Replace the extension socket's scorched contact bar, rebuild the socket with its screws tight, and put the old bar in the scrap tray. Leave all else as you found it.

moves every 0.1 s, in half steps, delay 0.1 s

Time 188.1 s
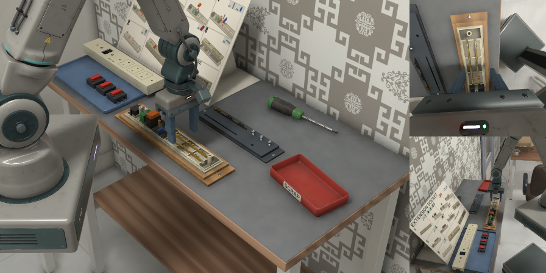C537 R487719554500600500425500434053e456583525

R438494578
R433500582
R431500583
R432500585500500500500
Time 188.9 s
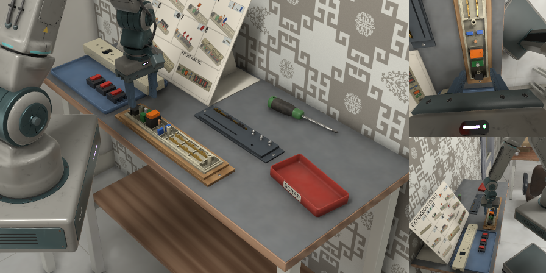C537 R460718588500600500425500434053e441584544

R434500583e474518543
R434506583
R438514578
R452528556
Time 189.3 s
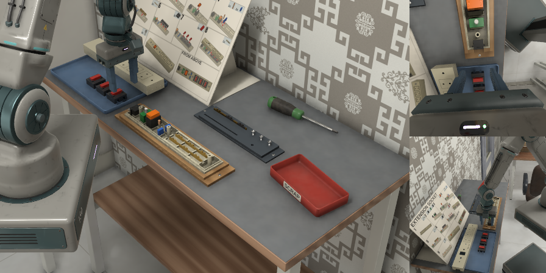C537 R447719606500600500425500434053e435588553

R473536534
R490530514
R498518504
R499508498
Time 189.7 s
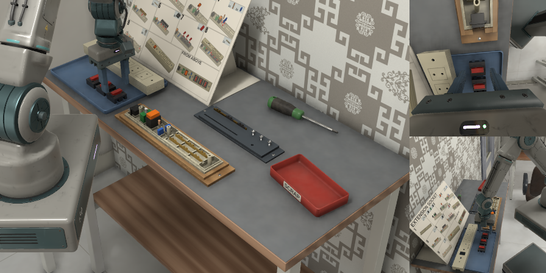C537 R442725613500600500425500434053e433594562

hold
hold
hold
R501514502
R501528502
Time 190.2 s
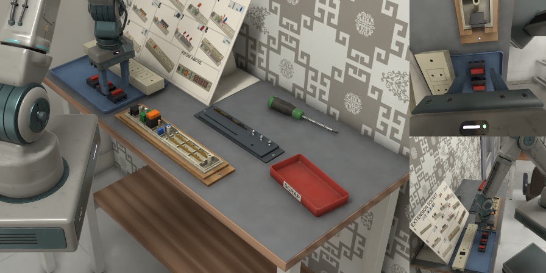C537 R442726612500600500425500434053e433595563

R501532502
R500524500500502500500
R500512500
hold
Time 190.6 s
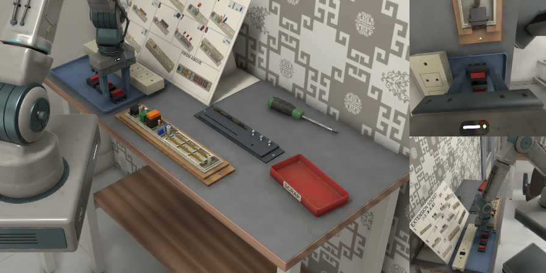C537 R442731613500600500424500435053e433598566

R500500500
hold
R500500500500500500483
hold
hold
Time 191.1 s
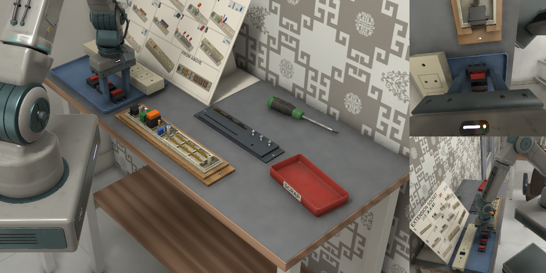C537 R442732613500600500424500435039e433598566

hold
R500498500
R500486500
R500468497
R506448491
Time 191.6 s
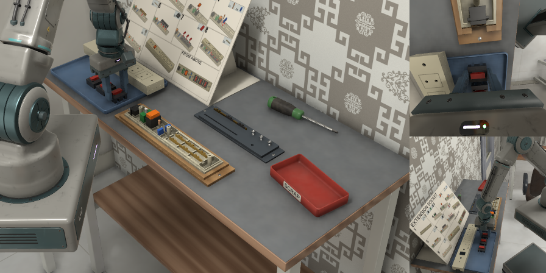C537 R442730613500600500424500435039e433596564

R515436480
R538444456
R557460432
R571480418
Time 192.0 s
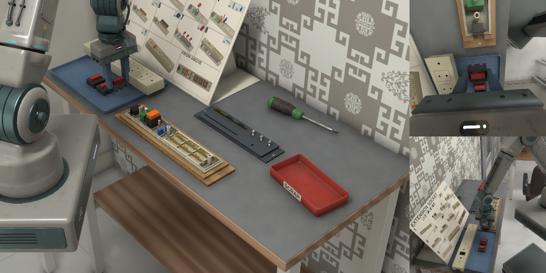C537 R445720608500600500424500435039e433590556

R574494414
R574500414
R575500415e541488451
R575500415
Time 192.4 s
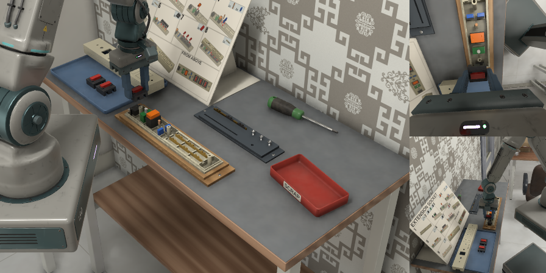C537 R460717591500600500424500435039e440584545

R574500414
R572500415
R572500415
R575500415500498500500
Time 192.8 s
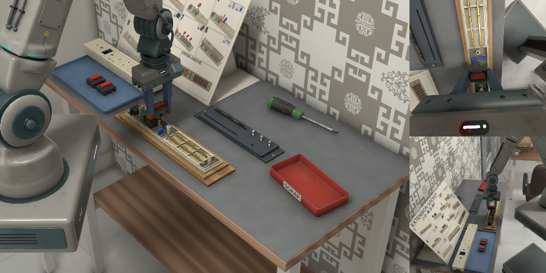C537 R477717570500600500424500435039e450582532

R575500415
R572504415
R568510420
R552524439
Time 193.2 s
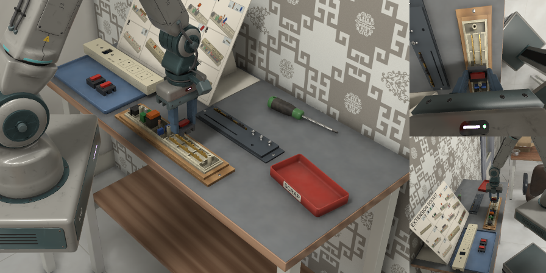C537 R491718552500600500425500434039e457583522

R535534460
R517530483
R505518494
hold
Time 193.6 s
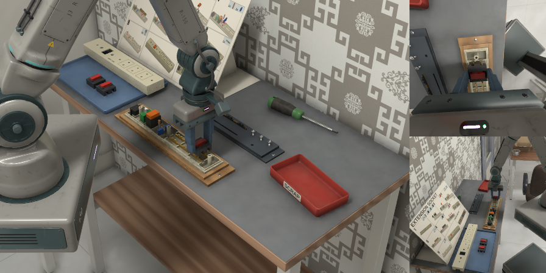C537 R498723545500600500425500434039e463586521

hold
hold
R500506500500500510500
R498510501501500519500e539520475
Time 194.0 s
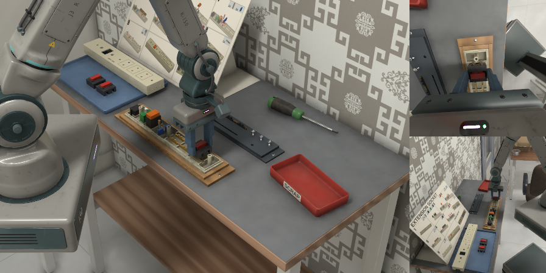C537 R497724544499600500425500434039e464587521

R500512500502500516500
R500510500500502507500
R500506500
R503504500
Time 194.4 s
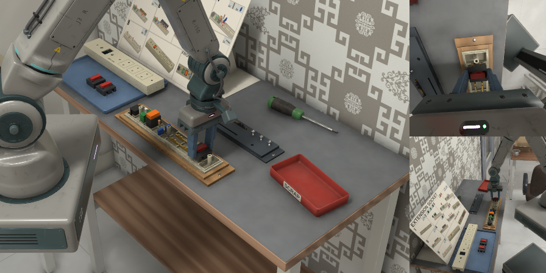C537 R497726545490600501425493435039e469590519

R504504499501500494500
R502504499499500488500
R502506499498500487500
R500508497499500488500
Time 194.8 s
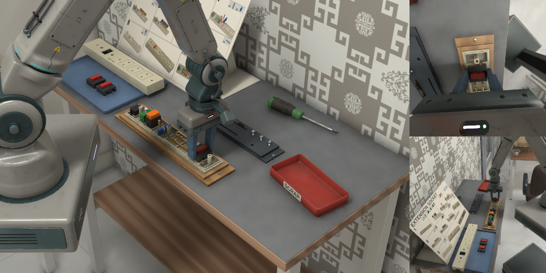C537 R498727545495600500424497435039e467589522

R500506497501500492500
hold
hold
R502500499
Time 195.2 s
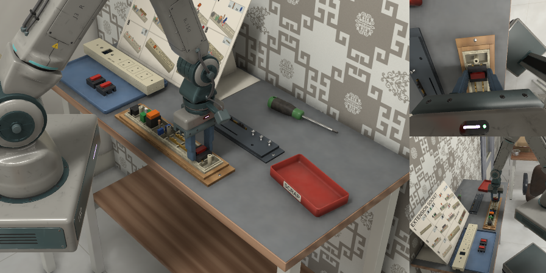C537 R498728545500600501424500435039e466589523

hold
hold
hold
R500500500
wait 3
R502500499500500500514
hold
hold
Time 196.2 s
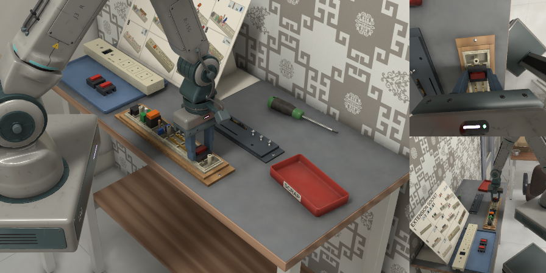C537 R498728545500600500424500435052e466589523

hold
hold
R499494498
R499482498
R491466509
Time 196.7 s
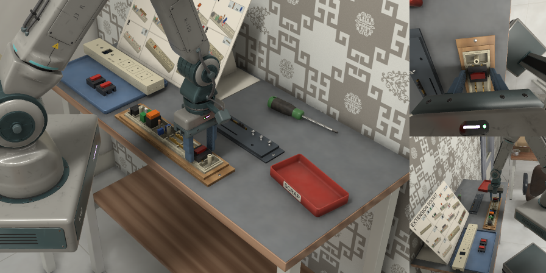C537 R498727544500600500424500435053e466589523

R479454522
R461458545
R443474565
R432490580
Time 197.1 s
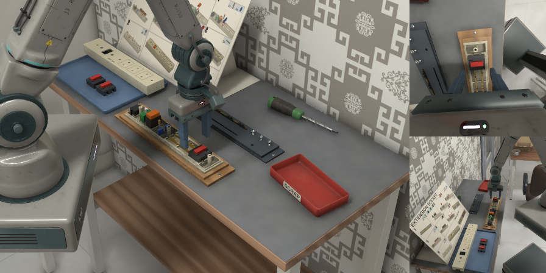C537 R494719549500600500424500435053e459584522

R427496584
R425498585
R426500582
R427502584
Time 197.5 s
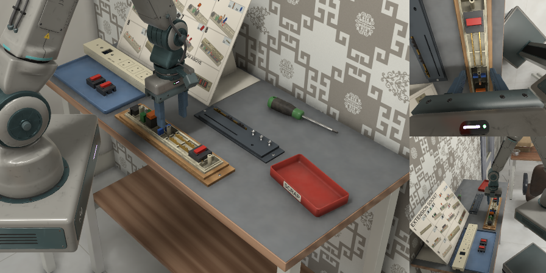C537 R479718567500600500424500435053e450583532

R427500584
R427498584500500500500
R427498584
R427500584
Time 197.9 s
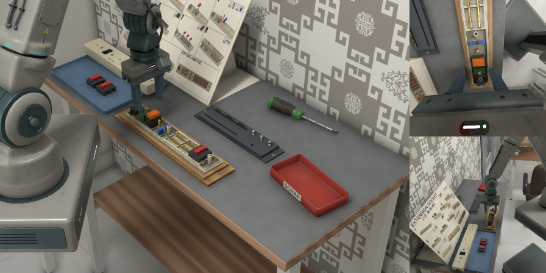C537 R464718585500600500424500435053e443584543

R427500584
R429500582
R429500582e471522542
R427504581
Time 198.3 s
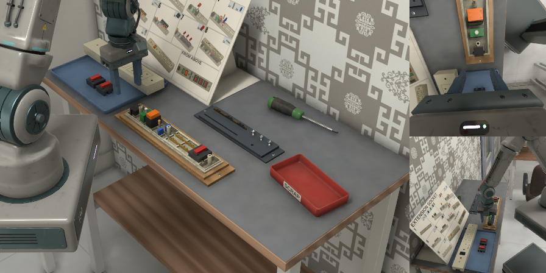C537 R448718605500600500424500435053e433589555

R429508580
R441522566
R462536544
R483538522
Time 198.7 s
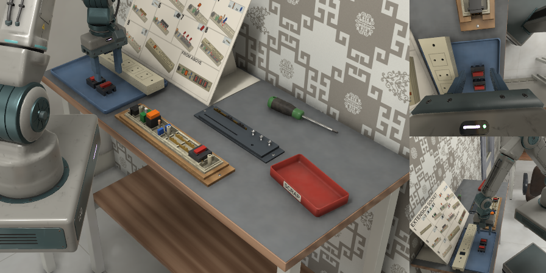C537 R436720619500600500424500435053e429593562

R493524507
R498510501
hold
hold
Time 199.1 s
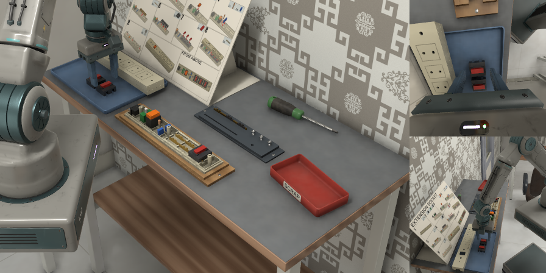C537 R433726622500600500424500435053e428598567

hold
R500502500
R500514500
R501528502
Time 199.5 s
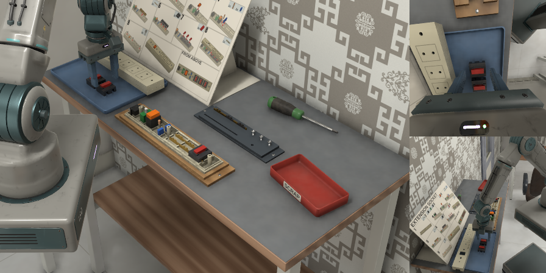C537 R434726622500600500424500435053e428598567

R501530502
R501524502
R502514499
hold
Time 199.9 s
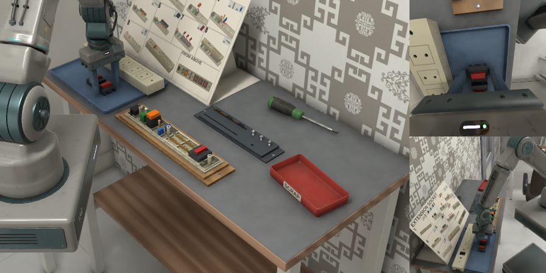C537 R434732622500600500424500435053e428601570

hold
hold
R499498498500500500483
hold
hold
